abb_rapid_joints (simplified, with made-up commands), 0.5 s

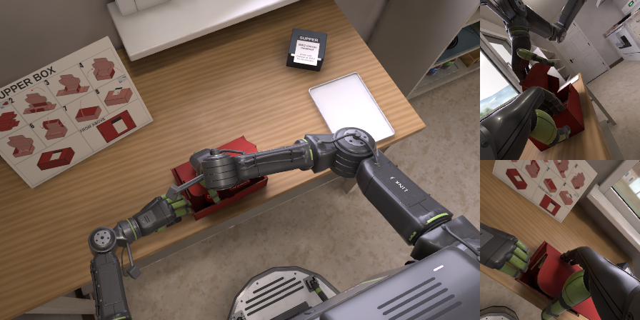R joints 72 0 -78 84 45 -94 75, 473 102 958, -18 -2 -98, 98 5 -19, 96, tips 15 -13 123, 21 106 124, 5 107 125, -12 107 122, -28 105 102. L joints 21 39 -23 73 118 -75 -93, 448 193 851, 8 -60 -80, -10 79 -60, 31, tips 15 -24 124, 21 -70 125, 4 -70 125, -12 -71 121, -28 -72 109. Torso joints 464. Base. Camera 148 166 1885, 34 -17 -92, -42 -91 1
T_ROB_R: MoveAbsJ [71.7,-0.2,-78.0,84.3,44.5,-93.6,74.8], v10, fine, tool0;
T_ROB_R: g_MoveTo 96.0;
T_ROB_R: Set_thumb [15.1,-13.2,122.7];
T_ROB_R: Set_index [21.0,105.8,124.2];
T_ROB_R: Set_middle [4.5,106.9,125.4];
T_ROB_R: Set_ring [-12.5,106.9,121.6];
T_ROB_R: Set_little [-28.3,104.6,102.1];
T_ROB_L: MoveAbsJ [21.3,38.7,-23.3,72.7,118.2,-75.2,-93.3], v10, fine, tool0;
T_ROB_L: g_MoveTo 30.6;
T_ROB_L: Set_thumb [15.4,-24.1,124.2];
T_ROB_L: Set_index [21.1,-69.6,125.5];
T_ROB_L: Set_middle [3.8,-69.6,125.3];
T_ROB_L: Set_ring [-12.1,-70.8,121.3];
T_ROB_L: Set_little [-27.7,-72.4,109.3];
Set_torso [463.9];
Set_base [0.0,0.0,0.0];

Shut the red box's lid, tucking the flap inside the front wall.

T_ROB_R: MoveAbsJ [69.2,1.7,-86.3,90.0,31.1,-89.0,83.3], v80, fine, tool0;
T_ROB_R: g_MoveTo 94.1;
T_ROB_R: Set_thumb [15.1,-10.0,123.6];
T_ROB_R: Set_index [21.8,106.6,124.2];
T_ROB_R: Set_middle [3.5,104.9,126.0];
T_ROB_R: Set_little [-28.3,104.7,102.3];
T_ROB_L: MoveAbsJ [21.4,38.6,-23.9,72.3,117.2,-74.9,-93.2], v20, fine, tool0;
T_ROB_L: g_MoveTo 15.9;
T_ROB_L: Set_thumb [15.5,-23.9,124.3];
T_ROB_L: Set_index [21.2,-59.1,122.6];
T_ROB_L: Set_middle [4.8,-69.6,125.3];
T_ROB_L: Set_little [-27.6,-73.0,109.2];
Set_torso [463.1];
Set_base [0.0,-0.1,0.0];
